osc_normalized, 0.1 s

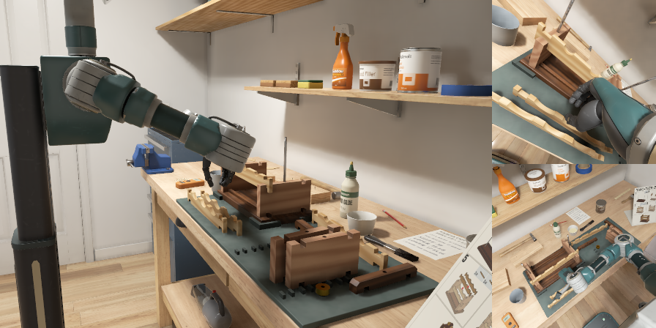R 436 39 115, 0 0 -100, 100 6 0, 22, tips 15 28 124, 21 65 125, 4 65 125, -13 66 121, -27 67 110. Base. Camera -15 -1171 448, 41 89 -21, 91 -42 1

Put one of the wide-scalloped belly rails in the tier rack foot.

[-0.015, -0.005, -0.046, 0.000, 0.000, 0.000, 0.55, 0.000, 0.000, 0.000, 0.000, 0.000, 0.000, 0.000, 0.000, 0.000, 0.000, 0.000, 0.000, 0.000, 0.000, 0.000, 0.000, 0.000, 0.000]
